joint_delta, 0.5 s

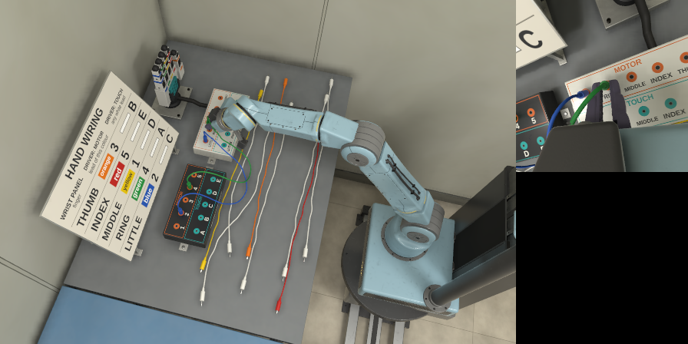R joints 9 35 2 67 -16 43 -5, 766 -103 80, 64 -12 -76, -19 -98 0, 10. Torso joints 237. Base. Camera 468 594 1296, 9 -43 -90, -97 -23 1

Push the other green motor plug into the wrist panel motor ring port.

R501502501509502493501490
